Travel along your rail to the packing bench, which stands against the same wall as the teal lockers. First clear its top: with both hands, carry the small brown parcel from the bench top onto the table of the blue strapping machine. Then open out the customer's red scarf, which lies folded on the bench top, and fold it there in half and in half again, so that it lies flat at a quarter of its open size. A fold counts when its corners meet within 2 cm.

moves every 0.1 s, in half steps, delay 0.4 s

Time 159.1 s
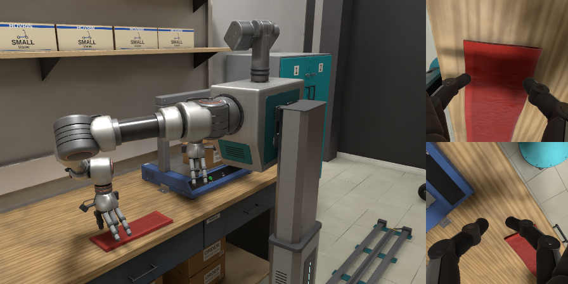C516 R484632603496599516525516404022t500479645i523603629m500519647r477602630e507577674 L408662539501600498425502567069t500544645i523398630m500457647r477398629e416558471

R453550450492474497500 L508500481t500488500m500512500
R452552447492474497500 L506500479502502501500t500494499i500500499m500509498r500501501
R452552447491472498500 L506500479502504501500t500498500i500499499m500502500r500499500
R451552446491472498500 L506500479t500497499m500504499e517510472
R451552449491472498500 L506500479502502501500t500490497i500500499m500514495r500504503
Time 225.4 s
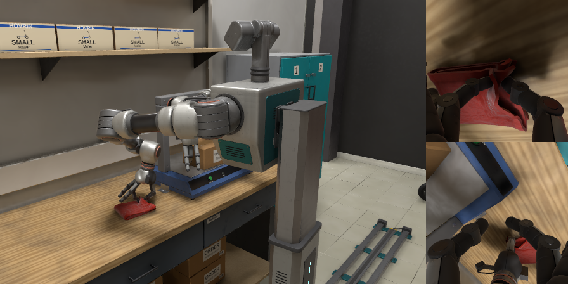C516 R475624628493597525526526407022t500479645i523602629m500519647r477601631e517562687 L423668613478597493593523529009t500515643i523410639m500488644r477413641e417569549

L497500498502492497500t500511500i500488492m500488501r500488491
L497500498501490496500t500509501i500490492m500489501r500491493
L497500498502490494500i500493494m500493501
L495502496504492495500m500497500r500496497
L495500496502492497500m500499500
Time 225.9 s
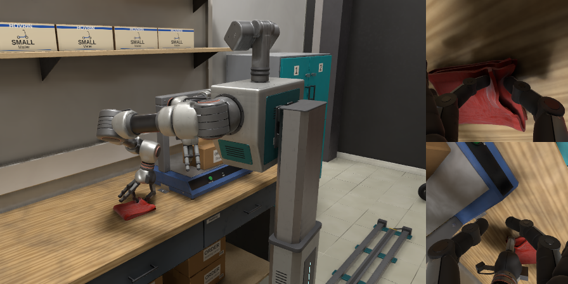C516 R475624628493597525526526407022t500479645i523602629m500519647r477601631e517562687 L423668613480598493592522532023t500521644i523404635m500481646r477406636e417569548

L497500498501490496500t500501500r500496497
L498500499501492496500r500496496
L498500499502494497500
Lr500496497
Lr500497498
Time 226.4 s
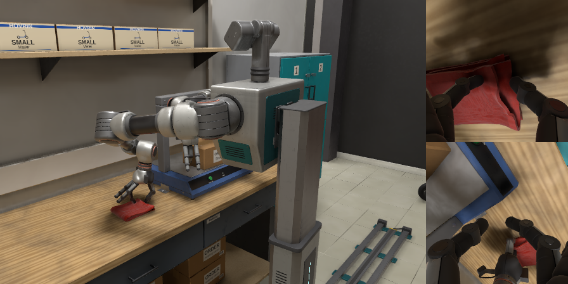C516 R475624628493597525526526407022t500479645i523602629m500519647r477601631e517562687 L422668612485599493590517541034t500526645i523398630m500475646r477400632e416570546

Lr500497497
hold
Lm500499501r500498498
L500496500
L500492500
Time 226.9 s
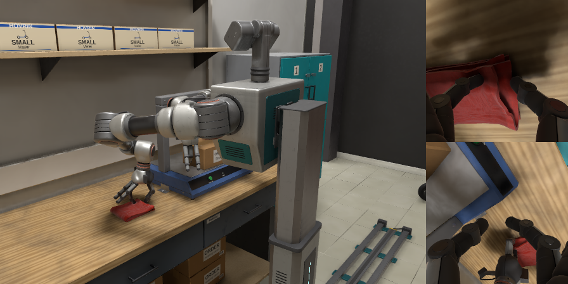C516 R475624628493597525526526407022t500479645i523602629m500519647r477601631e517562687 L422668612486599493589515544034t500527645i523398630m500475646r477398630e416570545

L498484499500498500500
L498474493500496497500m500501500
L495464484502492494500e487474477
L491456475505486491500
L491450470506482489500
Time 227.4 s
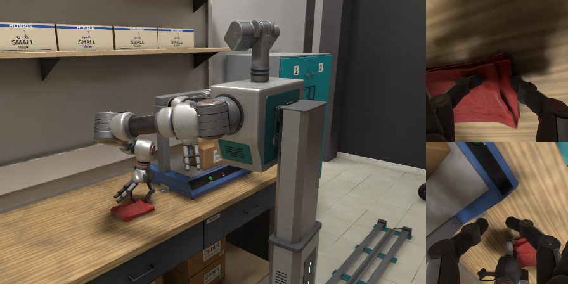C516 R475624628493597525526526407022t500479645i523602629m500519647r477601631e517562687 L422667612486599493589515544035t500527645i523398630m500474647r477399631e416570545

L492452468506482489500
L493462477503486492500
L495476486502492494500
L498490493502496497500
hold
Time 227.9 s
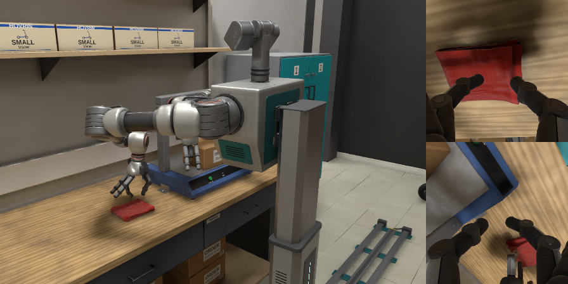C516 R475624628493597525526526407022t500479645i523602629m500519647r477601631e517562687 L421655606494600496584508554035t500527645i523398630m500475647r477399631e412563536

L500500500
hold
Rt500497500m500503500 L500498500t500502500m500498499
Rt500492500m500508500 L500492497t500508500m500492499
Rt500489500m500510500 L499482494t500510500m500490500
Rm500508500 L497468490m500492500
Rt500495500 L497456485
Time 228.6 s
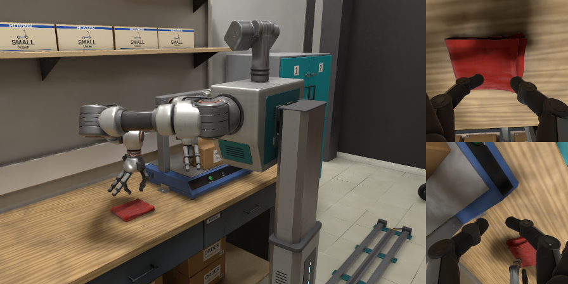C516 R475624628493597525526526407022t500479645i523602629m500519647r477601631e517562687 L420651603497600498581503559035t500527645i523398630m500475647r477399631e410561529

L496444479
L496438476
L497442478
L498450483
L497464488
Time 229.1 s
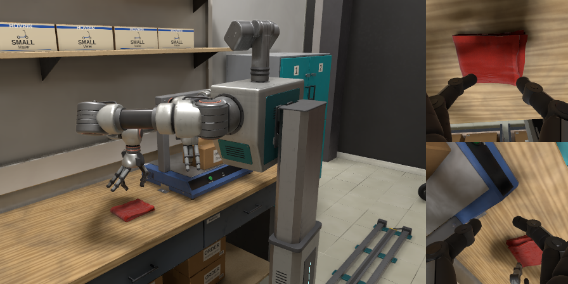C516 R475624628493597525526526407043t500469645i523602629m500529647r477601631e517562687 L419642601497600498581504559054t500536645i523398630m500465647r477399630e409555523

L498478493
hold
L500498500
hold
hold
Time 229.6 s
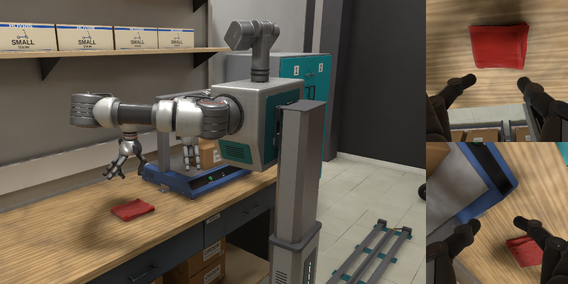C516 R475624628493597525526526407043t500469645i523602629m500530647r477601631e517562687 L419629596497600498581503559055t500537645i523398630m500464647r477399630e408549517

hold
hold
hold
hold
hold
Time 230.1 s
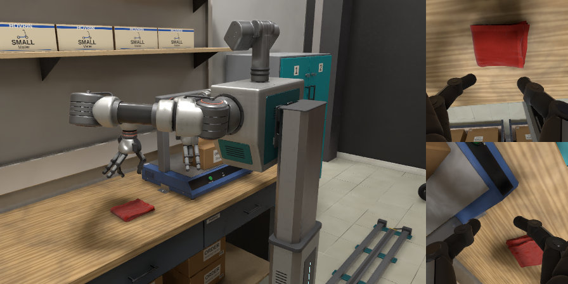C516 R475624628493597525526526407043t500469645i523602629m500530647r477601631e517562687 L418628595497600498581504559055t500537645i523398630m500464647r477399630e408549517

hold
hold
hold
hold
hold
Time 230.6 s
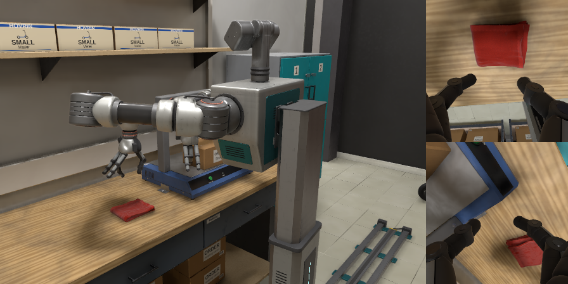C516 R475624628493597525526526407043t500469645i523602629m500530647r477601631e517562687 L418628595497600498581504559055t500537645i523398630m500464647r477399630e408549517

done
